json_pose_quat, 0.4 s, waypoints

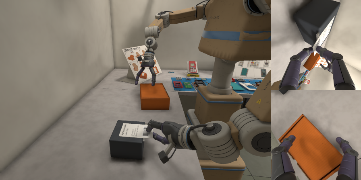R 427 -2 116, 15 43 -89, 74 -65 -19, 113, tips 0 -65 146, 0 64 147. L 401 397 80, 58 -69 -44, 57 -4 82, 0, tips 0 7 146, 0 -7 146. Base. Camera 422 829 412, 7 -92 -38, -100 -7 -1
{"right": {"position": [0.427, -0.002, 0.116], "rotation": [0.174, -0.893, -0.382, -0.161], "gripper": 0.113, "thumb": [0.000, -0.065, 0.146], "index": [0.000, 0.064, 0.147]}, "left": {"position": [0.401, 0.397, 0.080], "rotation": [0.525, 0.717, 0.453, 0.074], "gripper": 0.000, "thumb": [0.000, 0.007, 0.146], "index": [0.000, -0.007, 0.146]}, "base": [0.000, 0.000, 0.000]}

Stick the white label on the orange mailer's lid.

{"right": {"position": [0.427, -0.001, 0.116], "rotation": [0.173, -0.893, -0.382, -0.161], "gripper": 0.112, "index": [0.000, 0.064, 0.146]}, "left": {"position": [0.404, 0.397, 0.111], "rotation": [0.524, 0.717, 0.454, 0.073], "thumb": [0.000, 0.000, 0.143], "index": [0.000, 0.003, 0.142]}}
